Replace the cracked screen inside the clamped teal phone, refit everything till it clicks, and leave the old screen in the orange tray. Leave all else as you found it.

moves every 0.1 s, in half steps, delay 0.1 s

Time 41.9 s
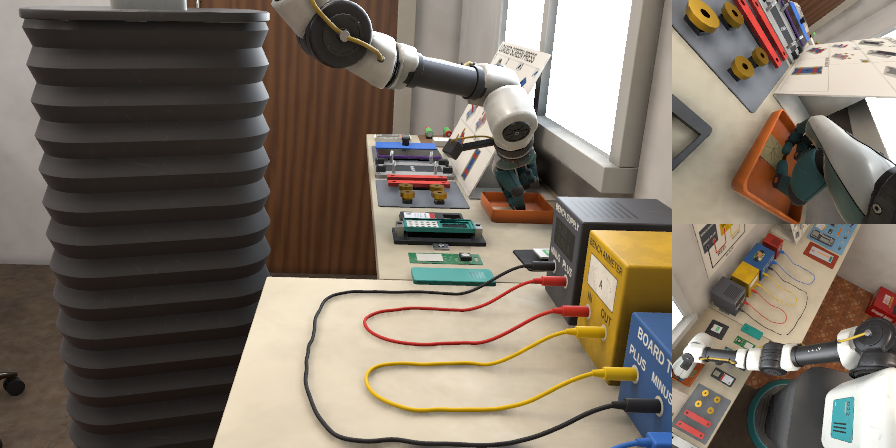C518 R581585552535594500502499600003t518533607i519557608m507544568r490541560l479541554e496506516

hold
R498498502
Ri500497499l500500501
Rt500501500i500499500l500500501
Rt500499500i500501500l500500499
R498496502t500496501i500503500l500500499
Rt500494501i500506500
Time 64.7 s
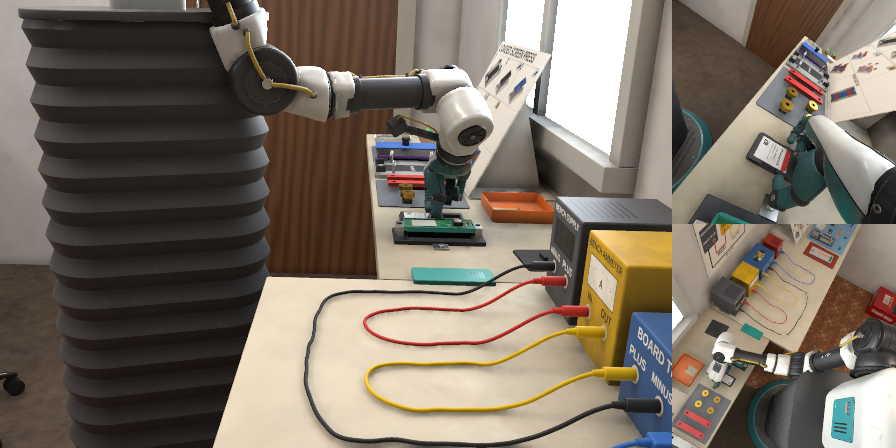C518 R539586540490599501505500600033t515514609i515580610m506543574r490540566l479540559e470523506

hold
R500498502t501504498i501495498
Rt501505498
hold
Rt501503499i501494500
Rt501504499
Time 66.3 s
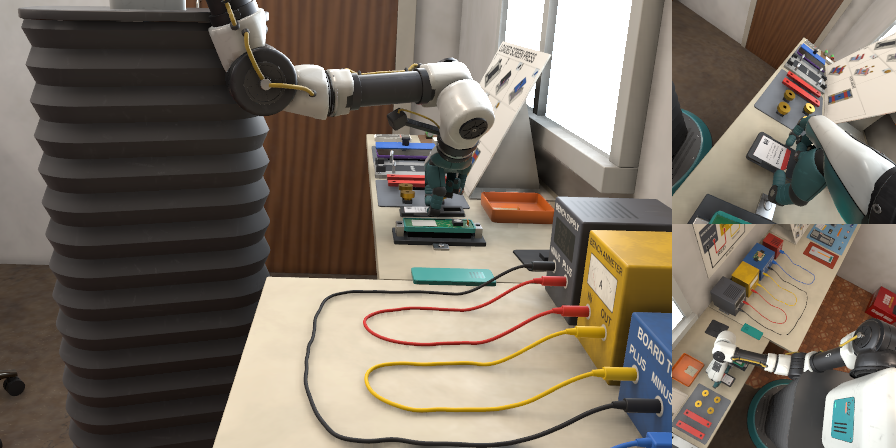C518 R540582540490599501505500600024t517519607i517573608m507543568r490540561l479540555e469523506

R497456457m500500497r500501497l500501498
R495476427
R496490407500498500500
R496498405500496500500m500501498r500501498l500501498
R496500421
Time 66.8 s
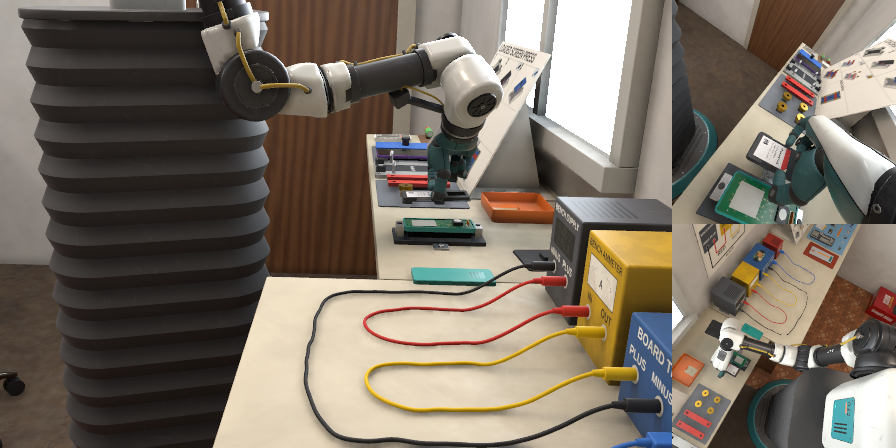C518 R539573527490600500504500600024t517519607i517573608m507543565r490541558l479541553e468524494

R498504451
R499510478m500501499r499501499
R499508496
hold
hold
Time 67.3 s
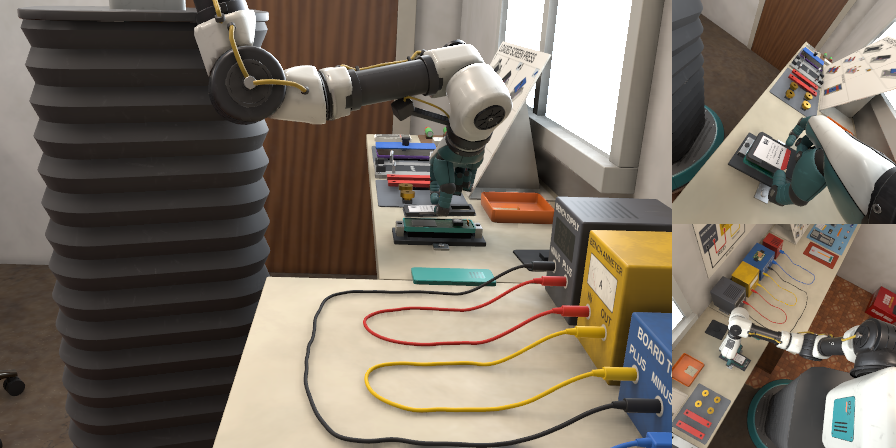C518 R538575515490600500503500600025t517519607i517573608m507545563r490542556l478542551e468523483

hold
R500508502498500500500
R502520502
R502520502
R500514502
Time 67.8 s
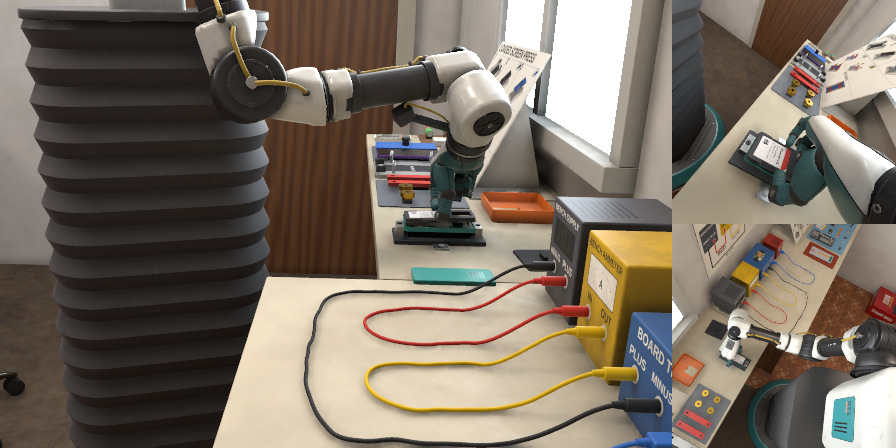C518 R539578515490600500503501600025t517519607i517573608m506545563r490542556l478542551e468523484

hold
hold
hold
R498498500500502500500
Rt500511497i501488496r500501500
R498500502
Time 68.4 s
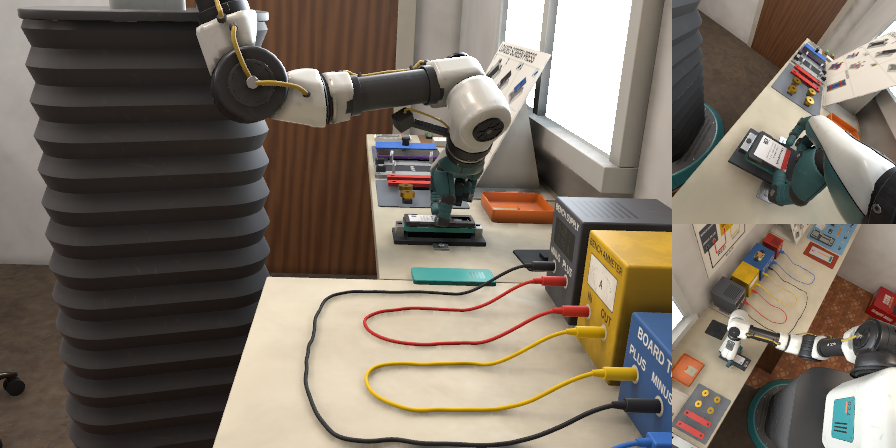C518 R539579515490600500503500600025t517519607i517573608m506545563r490542556l478542551e468523484

R500504502
R500512502
R500518502
R498522500
R498526500498502502500
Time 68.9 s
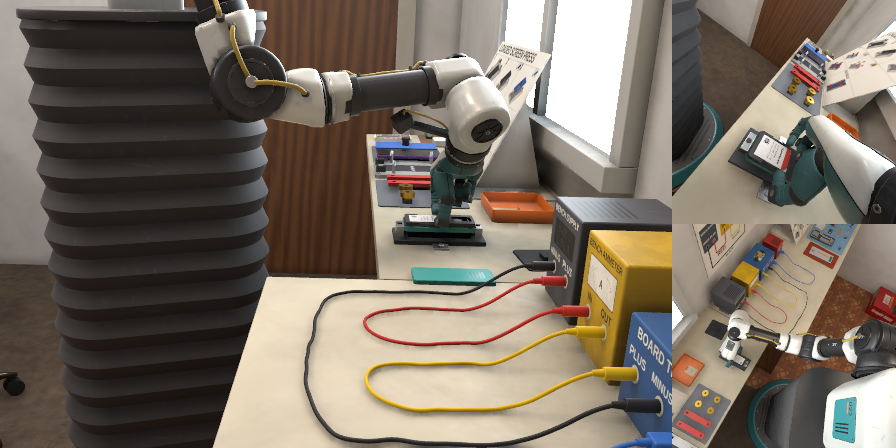C518 R539580515491600500503500600026t517519606i517573606m506545563r490543556l478542551e468523484

R498526500
R498522500
R498514500
R498504500
R498498500
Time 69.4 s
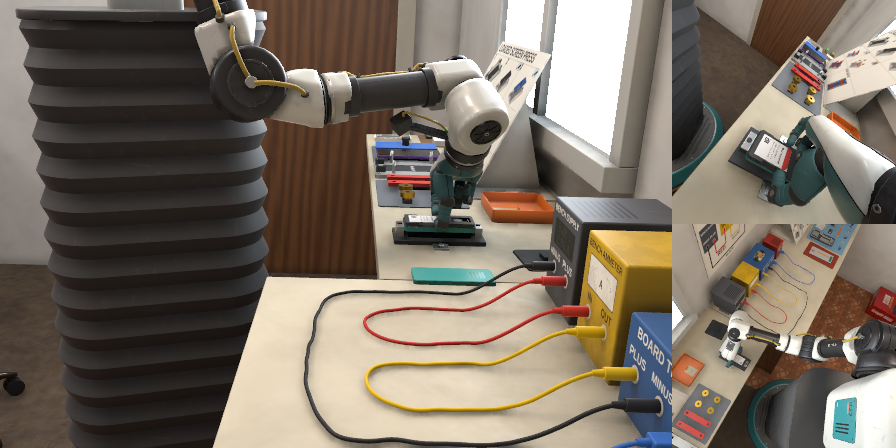C518 R539581515491600499504501600026t517519606i517573606m506545563r490543556l478542551e468523485

R498494500
R498494500
R498494500500500500500
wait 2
R500494500
R500492500
hold
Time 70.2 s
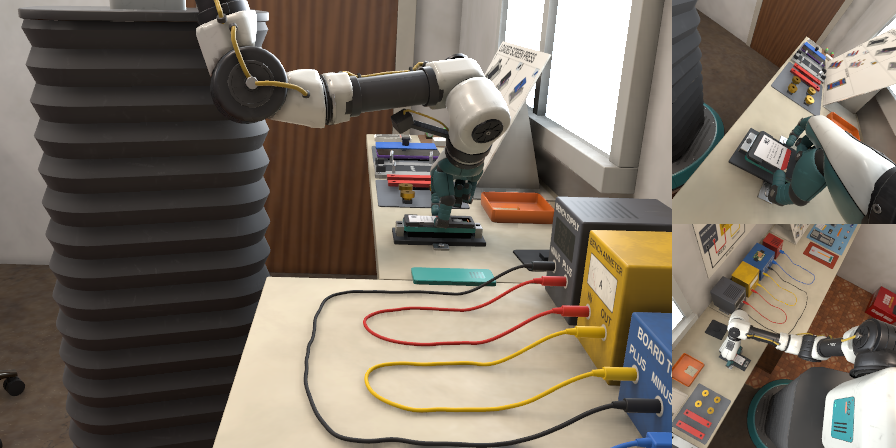C518 R539580515490599500504501600025t517519607i516573608m506545563r490543556l478542551e468523484

hold
R498496502
hold
hold
hold
R500488502
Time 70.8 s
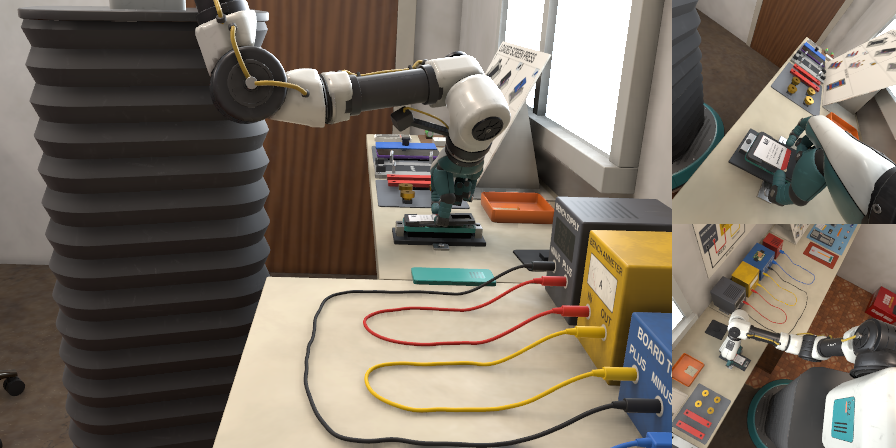C518 R539579515490600499504501600025t517519607i516573608m506545563r490543556l478542551e468523484

R500480502
hold
R498492502
hold
hold
hold
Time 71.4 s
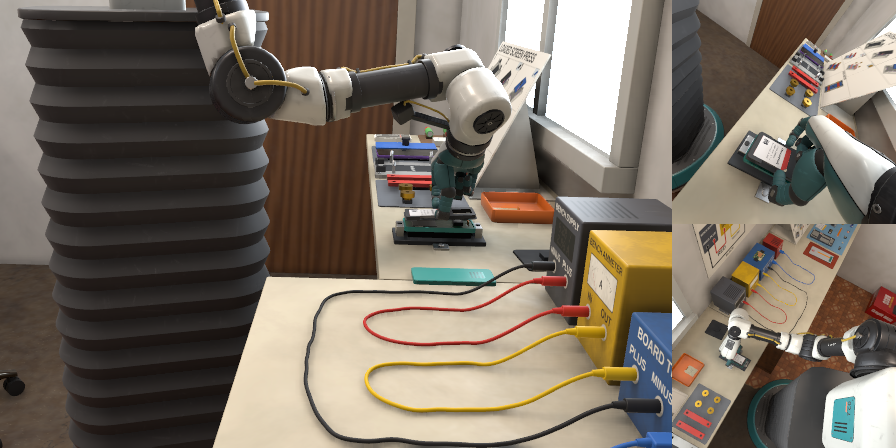C518 R539577515490600500504501600025t517519607i516573608m506545563r490543556l478542551e468523484

R498504502500498500500
R498512502
R500514502
R500510502
hold
hold
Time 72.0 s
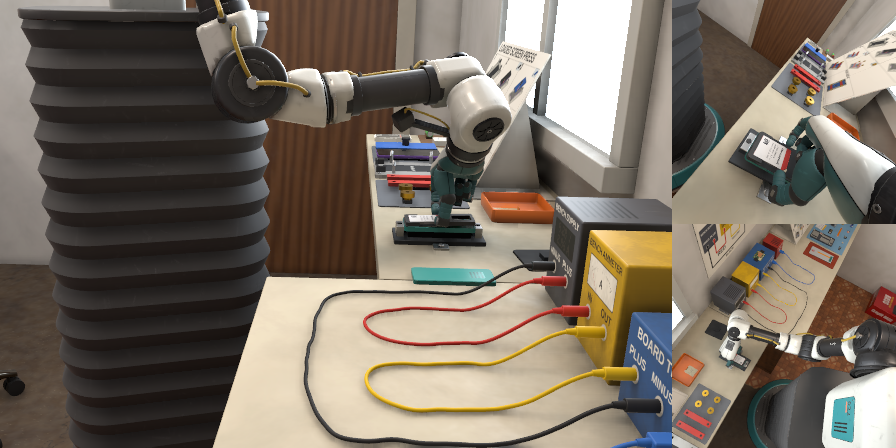C518 R539580515490599500503501600025t517519607i516573608m506545563r490543556l478542551e468523484

hold
R498508502
R498516502
R498524502
R498528502
R498526500
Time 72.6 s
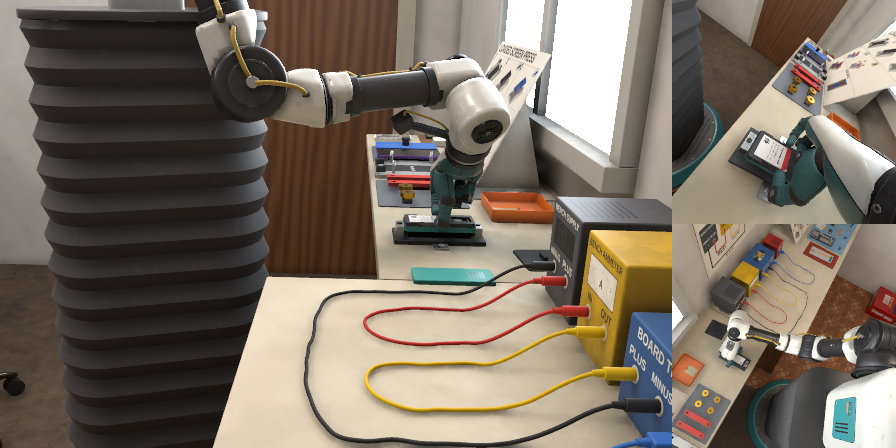C518 R539580515491600500503501600026t517519606i517573606m506545563r490543556l478542551e469523485

hold
R498516500
R498508502
R498500502
R498494502
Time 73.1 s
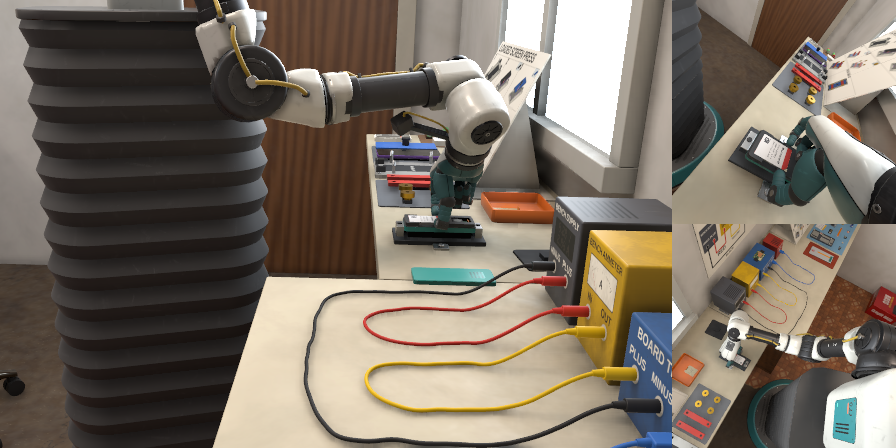C518 R539581515491600499503501600026t517519606i517573606m506545563r490543556l478542551e469523485

hold
hold
hold
R498494500
R498492500
hold
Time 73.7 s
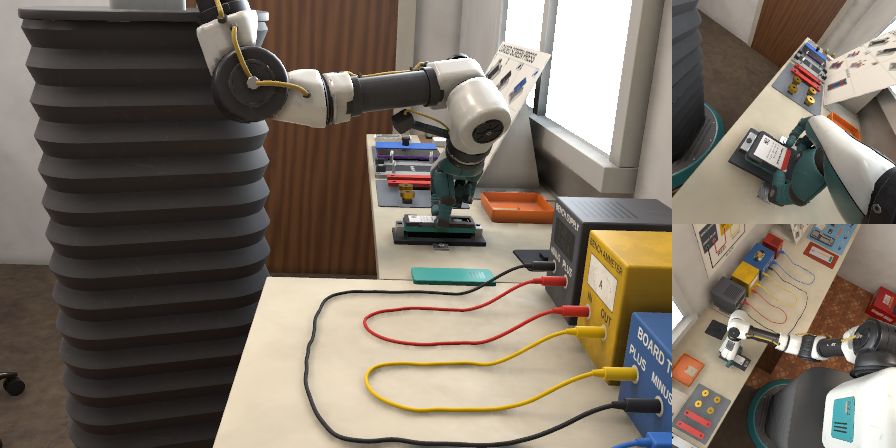C518 R539580515490599500503501600025t517519607i516573608m506545563r490543556l478542551e468523484

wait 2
R498496502t500506498i501494498
R498498502t500499500i500499500
Rt498498501i500502500
Rt499495502i499505500
Rt499494504i499508502m500499503r500499502l500499501
R500496500t500496501i499506502m500499506r500497503l501497503
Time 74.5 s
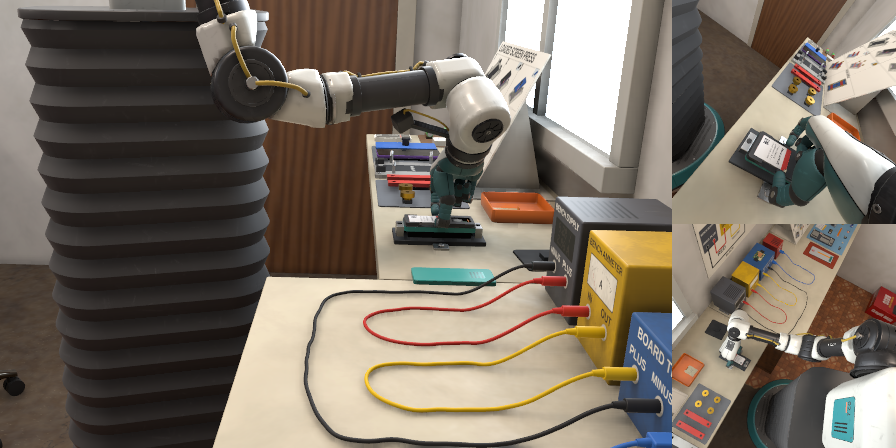C518 R539580515490600500503501600028t516517608i516575608m506545563r490543556l478542551e468523484

R499480494t500499499i500502501r500498506l501498505
R498466482m500500506
R499472447502500502500m500500506r500500503l500500502
R499486413501498504500r500500502l500500502
R501496393501498504500r500500502
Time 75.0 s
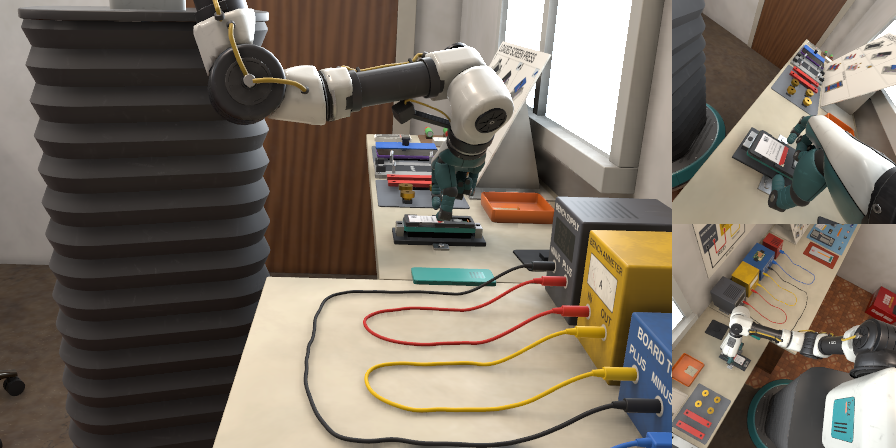C518 R539576510490599500503501600033t516514608i516580609m507544571r490540562l479539556e468522479

R502498391m500500501r500500502
R499498393500500504500r500500502l500500502
R499498399500500504500r500500502
R499504415500500504500r500500502
R500514437l501500501
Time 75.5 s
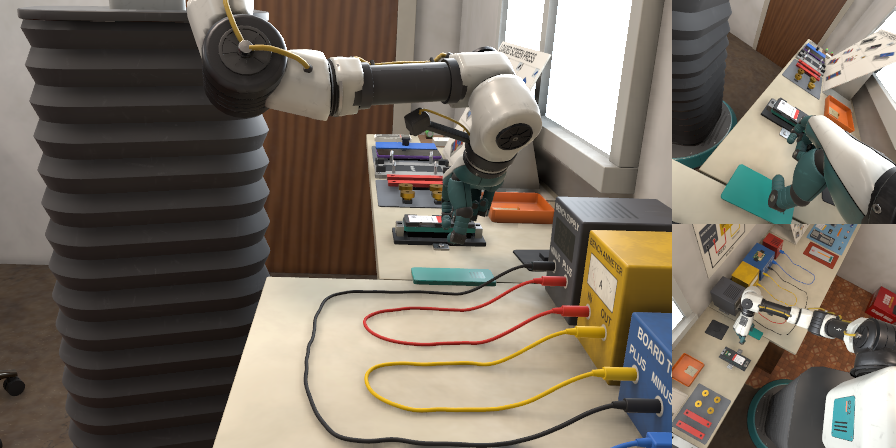C518 R538576482486599500502500600033t516514608i516580609m506544574r490540565l478539558e470514458

R500520468
R499520490
R498512500
hold
hold
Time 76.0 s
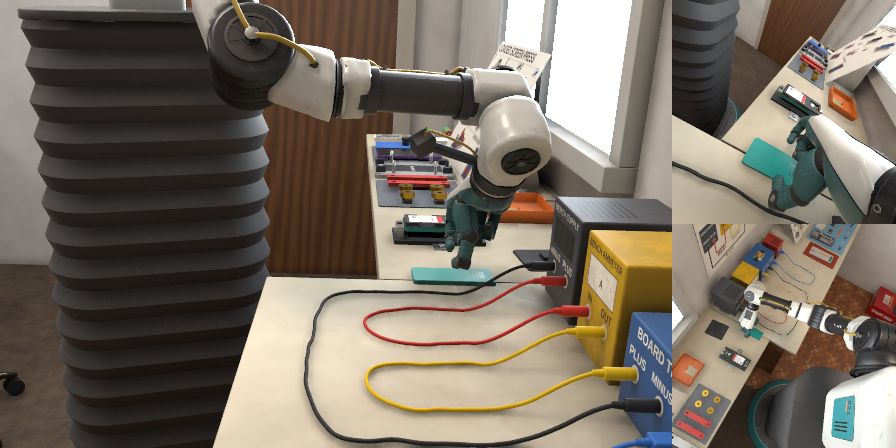C518 R538580474485599500502500600033t516514608i516580609m506544574r490540566l479539559e472511456

hold
R500516502
R502532502
R501534504
R502522502
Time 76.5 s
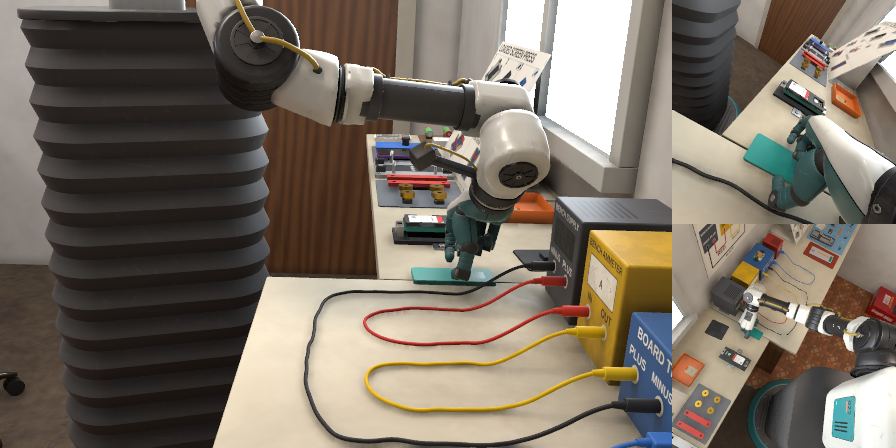C518 R539585473485599500502500600033t516514608i516580609m506544574r490540566l479539559e474512458

R500508502500500500500
R498500502
hold
Rt500500501
hold
Rt501506498i501495498
R496500501t501505498
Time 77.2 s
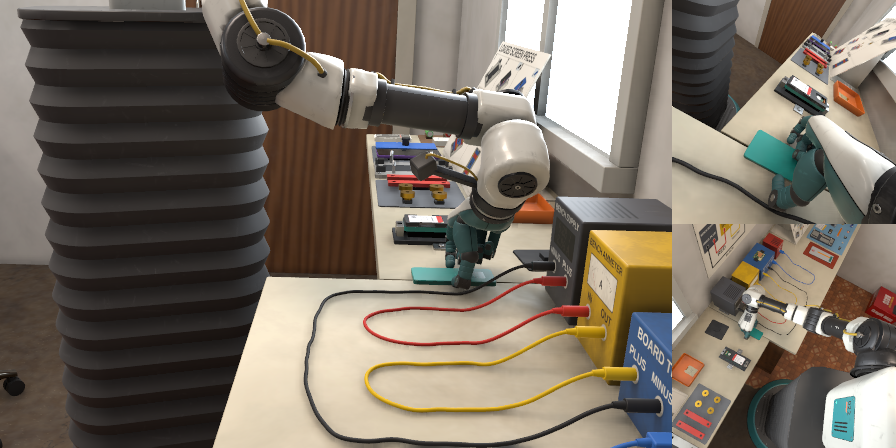C518 R539587474485599500502500600033t516514609i516580609m506544574r490540566l479539559e475513460

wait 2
Rt500504499i500496499m500500499r500500498l500500499
Rm500500497r500500497l500500498
Rt500504499i500496499l500500497
Rm500500497r500500497
Rm500500497l500501498
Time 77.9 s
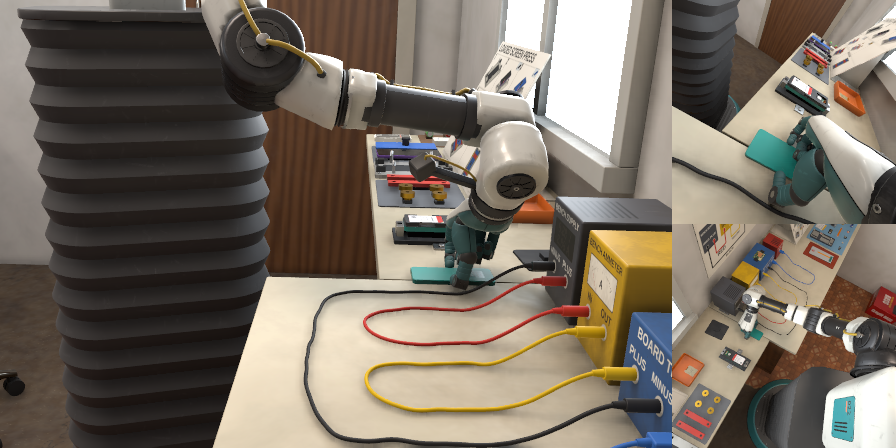C518 R539587474485599500502500600027t516518607i516576607m506544571r490540563l479539557e475513460

Rt500504499i501495499r500501498
R498492502
R498482502t500506499i501494499m500500498r500501498l500501498
R500466502
R500446504t500507499i501492498m500500497r500500497l500501498
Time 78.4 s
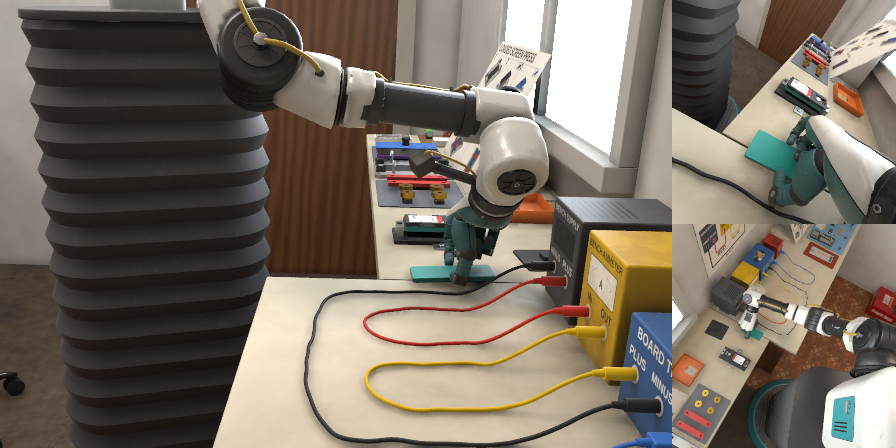C518 R538585474485599500502500600027t516518607i516576608m507544568r490541561l478541555e474512459

R500442518t500508498m500500497r500501497l500501498
R498454544504500500500
R499472572506500501500
R498486596506500501500t500509498i501491497m500501498r500501498l500500499
R498494611508500501500
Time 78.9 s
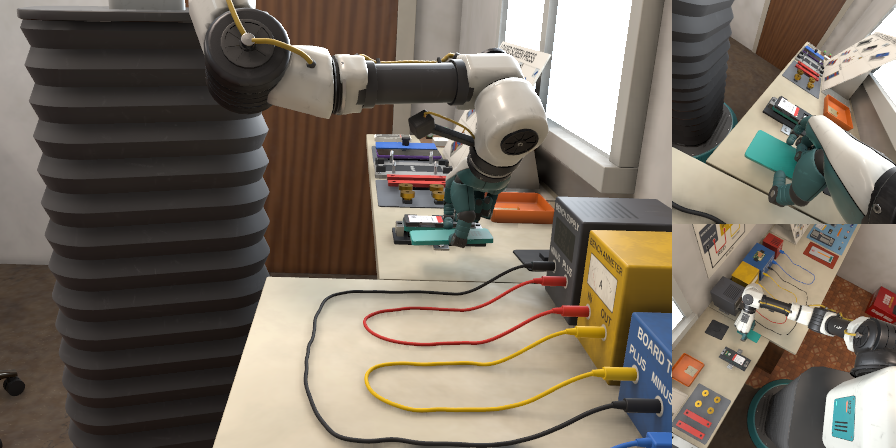C518 R539575484485599503502498600026t516519607i516576608m507544564r490542557l478542552e471513457

R500496615508500501500
R500498609508500499500
R500498595506500499500
R499502570
R499508540502500500500
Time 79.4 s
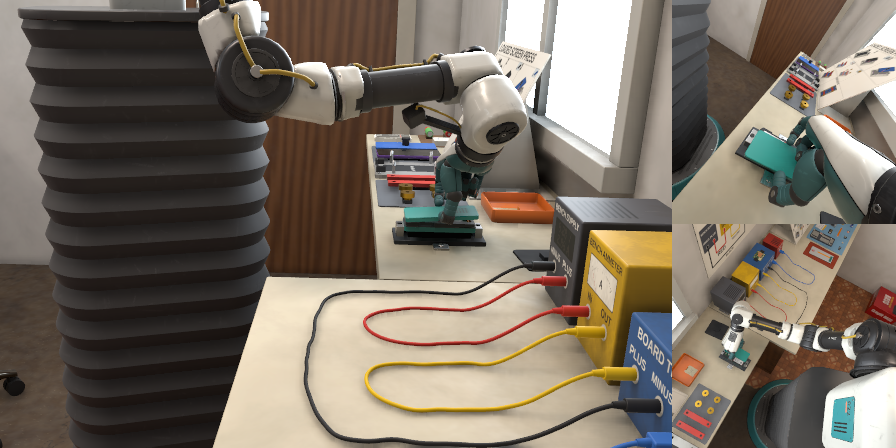C518 R539575511485598509502491600027t516519607i516576608m507545563r490543556l478542551e471520475

R498510518502500500500
hold
hold
hold
R500504502t501510497i502490496
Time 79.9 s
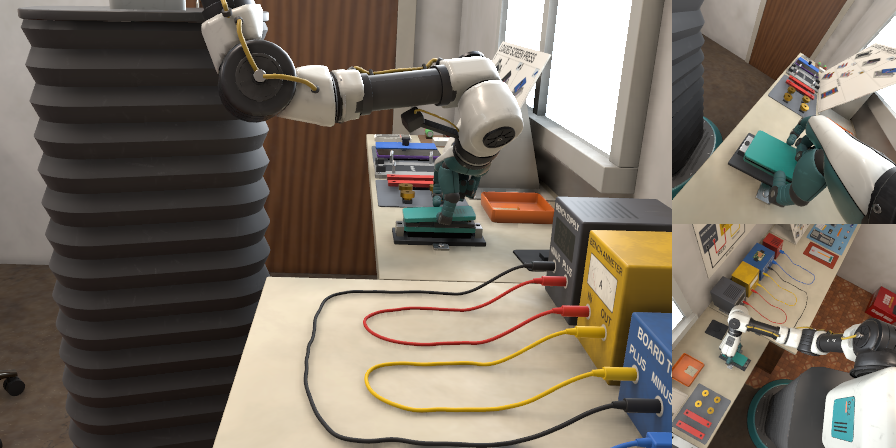C518 R539577514485598510502490600027t516519607i516576608m507545563r490543556l478542551e471521480

R500510502i502489496
R502510502
R501504504
R501502506
R501500506
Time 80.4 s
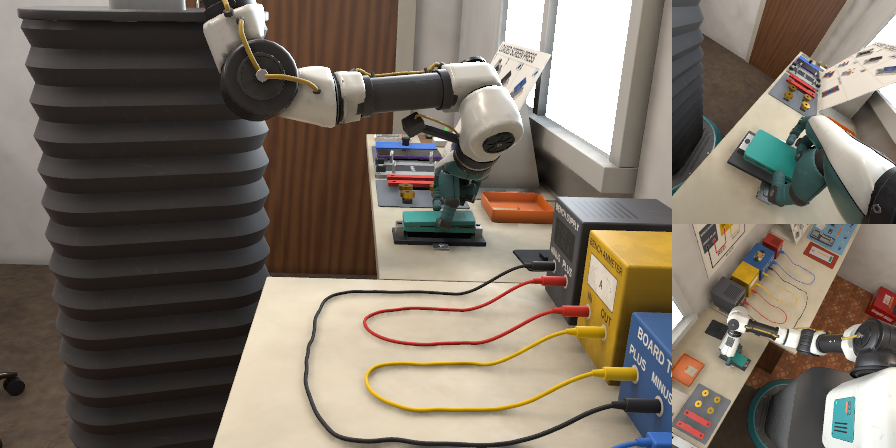C518 R539579514485598510502491600027t517519607i517576608m507545563r490543556l478542551e472521480

R499500508496500500500
R499502508492500499500
R499502506492500499500
R499502506492500501500
R498504502
